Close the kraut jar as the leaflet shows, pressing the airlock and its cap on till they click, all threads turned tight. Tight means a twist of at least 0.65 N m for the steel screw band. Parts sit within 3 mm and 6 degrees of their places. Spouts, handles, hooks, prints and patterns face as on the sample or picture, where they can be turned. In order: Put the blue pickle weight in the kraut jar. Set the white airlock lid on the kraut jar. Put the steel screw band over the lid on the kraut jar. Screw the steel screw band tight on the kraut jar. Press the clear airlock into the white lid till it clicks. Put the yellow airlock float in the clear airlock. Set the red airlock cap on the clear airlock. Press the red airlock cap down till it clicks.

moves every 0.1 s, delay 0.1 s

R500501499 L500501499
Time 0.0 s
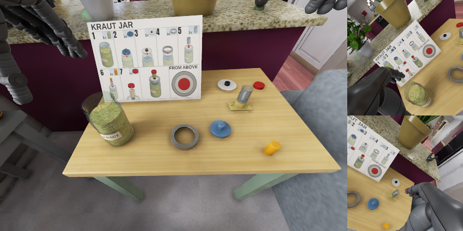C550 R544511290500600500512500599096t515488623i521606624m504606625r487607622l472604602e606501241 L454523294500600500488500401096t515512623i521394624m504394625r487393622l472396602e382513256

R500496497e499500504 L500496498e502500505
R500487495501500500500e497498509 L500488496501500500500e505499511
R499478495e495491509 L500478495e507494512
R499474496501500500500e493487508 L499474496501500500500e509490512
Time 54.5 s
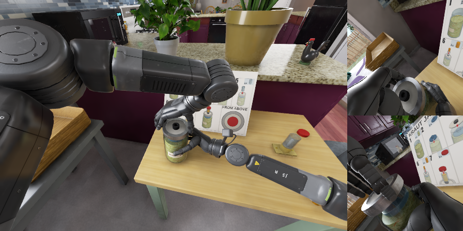C541 R496602329403521487486497599089t513493623i518600626m503594626r487596622l472594607e606588262 L499582329499600502592501461089t515505624i521399626m504401625r487400622l473409608e450517296

Lt500491501i500501500m500501500l499493497
Lt501474501i500509503m500505501
Lt502458497i500519503m500511500
L500501498500502499500t502454495i499522503m500514500
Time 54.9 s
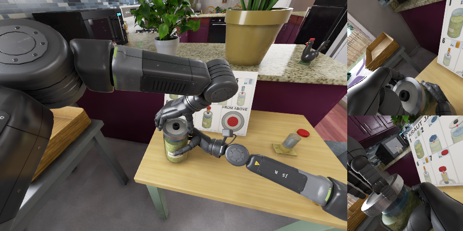C541 R496602329403521487486498599089t513493623i518600626m503595626r487596622l472594607e606588262 L499582329499600501592501461086t515501625i521399626m504401625r487403622l473408608e450517296

L499501498500519500500i499523503m501517499r500502500l500497499e488493497
L499501498500539500500i499524503
L499500498500550501500
L499500498500552501500m501518499e457497496
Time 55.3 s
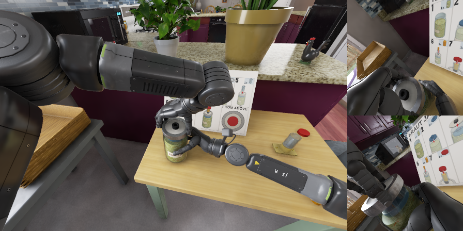C541 R496601329403522487487498599089t513493623i518600626m503595626r487596622l472594607e606587262 L499582328500600501572501430083t516499625i521400626m503401625r487404622l473405607e440515294

L499501498500553501500
L499501497500552500500e450508495
L498501497501553500500
L498501498501553500500t500457494e452518493
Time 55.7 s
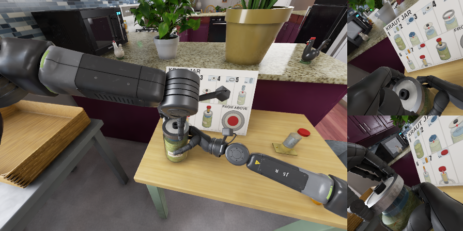C541 R496601329403522487487498599089t513493623i518600626m503595625r487596622l472594607e606587262 L499582328500600500503500400083t516499625i521400626m503401625r487404622l473404607e420517292

L498502498500551500500
L499501499500549500500
L498501499501546500500t499457494m502518500r501506500
L499501500501543500500e483521500
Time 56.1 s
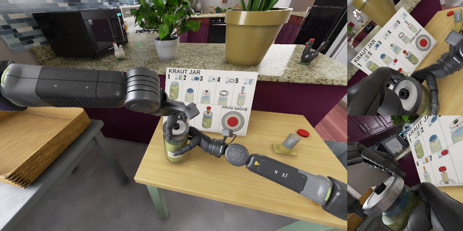C541 R496602329403521487487498599089t512493623i518600626m503595625r487596622l472594607e606588262 L499582327499600500436500424083t516499625i521400626m503401625r487404622l473404607e405527290

L499501499501540500500
L499500499500534499500i498523503r500503500
L499500499500525499500r500501500
L500500499501514499500
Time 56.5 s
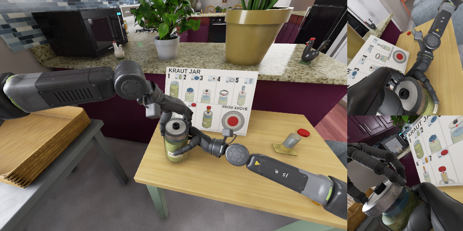C541 R496601329403521488487497599089t513493623i518600626m503595625r487596622l472594607e607587262 L498582327500600501406500466083t519499625i520400626m503402625r487406622l473404607e403535291

Lt494457494i500524503r501499500
Ri500479503r501493501l500498501 Lt491457494i501525503m504517499r501500500
L501500497500502500500
Lt489457494i501524503r501503500
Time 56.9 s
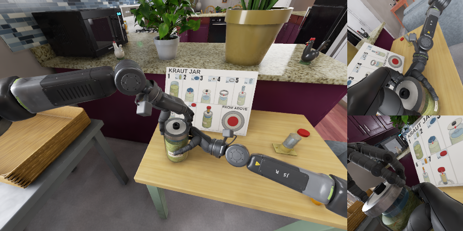C541 R497601329403522489488497599089t513493623i518600626m503595625r487596622l472594607e607586263 L498582328500600501404500472083t521499625i520400626m502402625r487406622l473404607e403535291

Rl500496501 L500500498500504500500
L500500498500510500500t489457493m505517499
L500500498500514500500t488457493r501501500e503505503
Rl500499500
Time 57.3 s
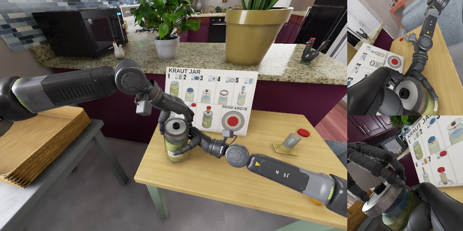C541 R497602330403521490489497599089t513493623i518600625m503595625r486596622l472594607e607585263 L498582328500600501403500477083t521499625i519400626m502402625r487406621l473404607e403536292

L500500497501507500500t484457493r502499500
L500500496
Lt481457492i502525503r502502500
L500500497500504500500m506518499r501506501
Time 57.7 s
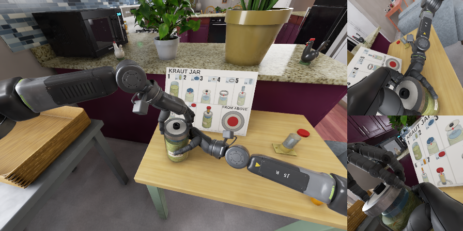C541 R497602330403521491490496599089t513494623i518600625m502595625r486596622l472594607e608584263 L498582328500600502402501480083t522498625i519399626m501401625r487405621l473404607e403536292

R498497497499497498500 L499500498499501499500
R498496498499498497500 L499500498499498498500
R498496498499498497500 L498499499499497498500
R498496497500498498500t500537500 L497499499499497498500t484458492i502524503m506519499
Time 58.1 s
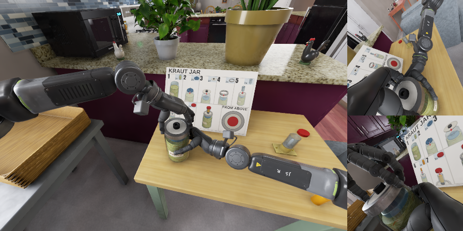C541 R498602330403523493492497600089t514494623i518600625m502595625r486596622l472594607e608574267 L498582328503600501403503474083t516498625i520400626m502400625r488404622l473404607e402537291

R498497496500497498500
hold
R498497495 Lt490458493i500523503r500507501
hold
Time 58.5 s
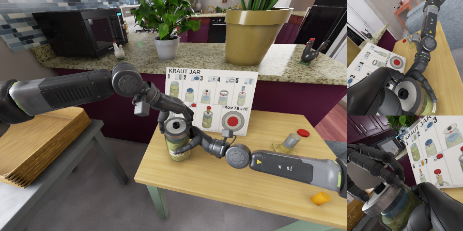C541 R498602331403525494493497600089t514494623i518600625m502595625r486596622l472594607e608571268 L498582328505600500405505470083t512498625i522400626m504400625r488403622l473404607e401537291

hold
hold
Rt499537500i501479503l501498501 Lt491458493i499523503
hold
L498499498501503501500t492459494
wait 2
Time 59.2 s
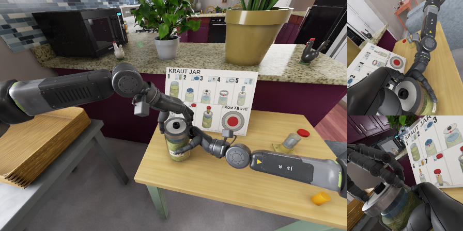C541 R498602331403525494493497600089t514494623i519599626m502595625r486596622l472594607e608571268 L498583328505600500405505470083t513498625i522400626m504400625r488403622l473404607e401537291

Rt498537500m503483498l500498501 L499499499t493458494
hold
hold
R496496495498497503500 L500499499499502504500
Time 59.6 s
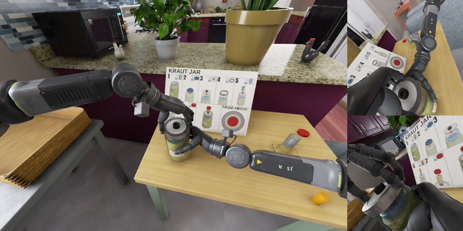C541 R498602331403525494493497600089t513494623i519599626m503595625r487596622l472595607e608571268 L498583328505600500405505470083t514498625i522400626m504400625r488404622l473404607e401537291

R496496495497497506500 L501498500497500506500
R496497494496497507500 L502499501496500508500t493458494r499506501
R497497495496497506500 L502499501497500507500
L500498500498501504500
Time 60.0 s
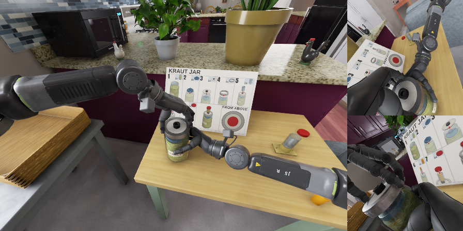C541 R497602330402517492492501600089t512494623i519600626m503595625r487597622l472595607e608584263 L499582328497600496405496468083t513499625i522400626m505400625r488404622l473404607e406534293

R499497496 L499499499t495458494i498523503r500505500
R499497497 L499499499500502501500
L499500499
hold
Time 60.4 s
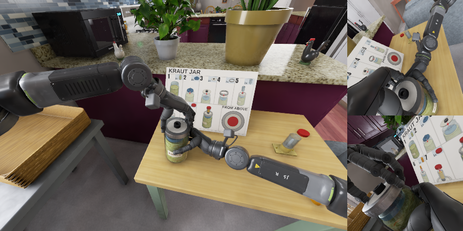C541 R497601330402516491492503600089t512494623i519600626m503595625r487597622l472595607e607586263 L499582328495600495406494467084t514498625i522400626m505400625r487405622l473404607e406533293

Rt501537500l500496501
Lt496458494m502519500r501506500
hold
hold
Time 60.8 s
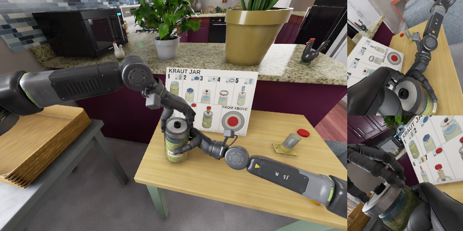C541 R497601330402515491492503600089t512494623i519600626m503595625r487597622l472594607e607586262 L499582328495600495406494467084t514499625i522400626m505400625r487405622l473404607e406533293

R499498497500498501500e497516494 L499500499500501501500
R499498497501499502500e496520492 L499500500500501502500
R499498497501499501500 Lt497458494i498523503
hold
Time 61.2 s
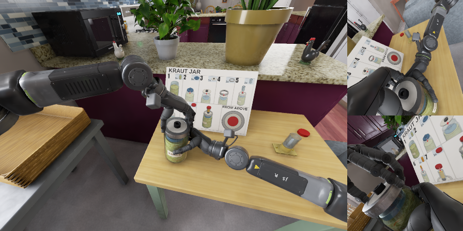C541 R496601329401514491492502600089t512494623i519600626m503595625r487597622l472594607e607589261 L499582328494600495406493467084t514499625i522400626m505400625r487405622l473404607e407533293

hold
Rt502536501l500498501 L499500499
hold
hold
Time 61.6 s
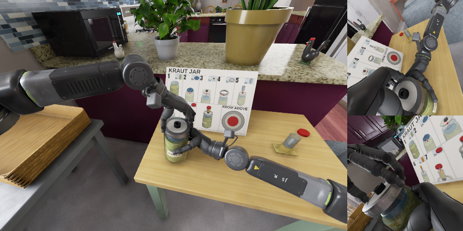C541 R496601329401514491491502600089t512494623i519600626m503595625r487597622l472595607e607589261 L499582328494600495406493467084t515499625i522400626m505400625r487405622l473404607e407533293

hold
hold
hold
Lt498458495r500506501
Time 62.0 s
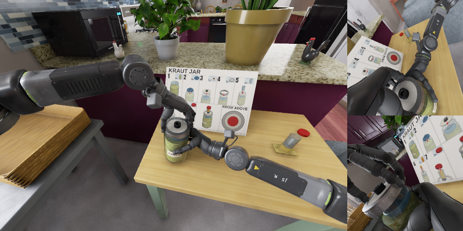C541 R496601329401514491491502600090t512493623i519600625m503595625r487597622l472595607e607589261 L499582328494600495406493467084t515499625i522400626m505400625r487405622l473404607e407533293

Rt503537501i499480504l500497501
hold
hold
hold
Ri500475504m502485499r502494500l500499501
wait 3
Ri501478504l500497501
